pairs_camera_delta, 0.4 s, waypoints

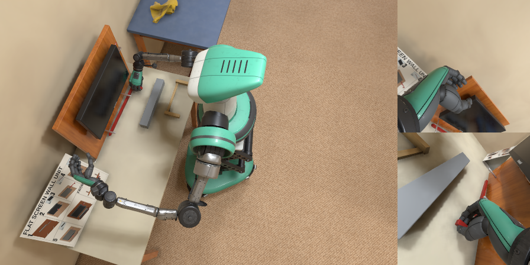R -386 -297 1798, -7 32 94, -25 91 -33, 10, tips 16 34 124, 21 59 125, 4 59 125, -12 57 122, -27 56 109. L -493 102 1150, -15 -94 32, 99 -16 1, 38, tips 15 -20 124, 21 -73 125, 4 -73 126, -13 -73 122, -27 -75 109. Base. Camera 2302, -2 -36 -93

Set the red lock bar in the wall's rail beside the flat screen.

R: position x=+17 y=-23 z=+5 rotation rx=+0.1 ry=+0.0 rz=+0.1 grip=-10 thumb thumb_x=+2 thumb_y=+30 thumb_z=-13 index index_x=-1 index_y=-16 index_z=-6 middle middle_x=+0 middle_y=-8 middle_z=-3 ring ring_x=+0 ring_y=-6 ring_z=-2 little little_x=+0 little_y=+1 little_z=+0 | L: grip=+1 thumb thumb_x=+0 thumb_y=+0 thumb_z=+0 index index_x=+0 index_y=+0 index_z=+0 middle middle_x=+0 middle_y=+0 middle_z=+0 ring ring_x=+0 ring_y=+0 ring_z=+0 little little_x=+0 little_y=+1 little_z=+0 | base forward=+0 left=+0 turn_left=+0.0
